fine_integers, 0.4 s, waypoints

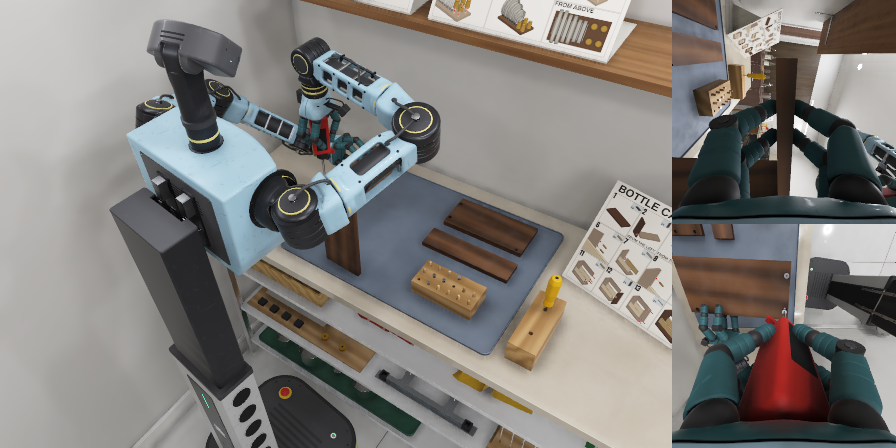R 356 8 450, 1 2 -100, -99 -13 -1, 15, tips 19 -16 128, 19 16 129, -19 18 129, -19 -18 129. L 531 37 264, 14 -99 6, 10 7 99, 9, tips 19 13 130, 19 -12 130, -19 -12 130, -19 12 130. Base. Camera -395 -849 1291, 47 53 -71, 69 -72 -8
35557,850,44986,-23471,20572,62,1532,1924,-1559,12845,1857,1593,12901,-1857,1846,12949,-1857,-1799,12947,53077,3659,26435,15004,1904,276,857,1868,1252,13030,1857,-1225,13010,-1857,-1242,13016,-1857,1219,12986,0,0,0

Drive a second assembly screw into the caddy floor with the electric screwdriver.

35634,826,44085,-23309,20872,0,21,1821,1373,11089,1857,-2728,9590,-1257,-2652,9452,-1857,2685,9549,53152,3748,26434,14951,2001,275,0,1874,-1858,11117,1757,3076,9410,-1957,3159,9214,-1957,-3181,9185,23,-6,2
